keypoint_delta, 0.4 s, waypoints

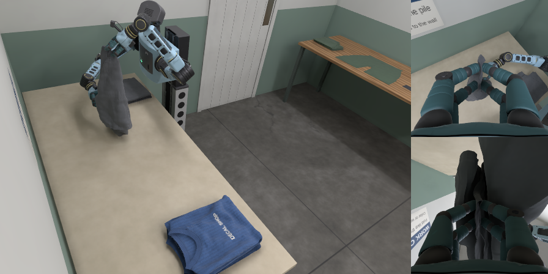R -456 942 1333, 63 18 -75, 77 0 64, 0, tips 18 -9 128, 19 7 127, -19 8 128, -19 -8 128. L -389 617 1318, -72 70 0, -5 -5 100, 0, tips 19 9 128, 19 -6 127, -19 -8 128, -19 7 128. Base. Camera 1148, 7 64 77, 99 -12 0

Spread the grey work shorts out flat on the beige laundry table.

R496496506t500524485i500465472m500463470r500537470 L500499501500501500500501500t500475484i500533474m500535473r500464471 B500500500
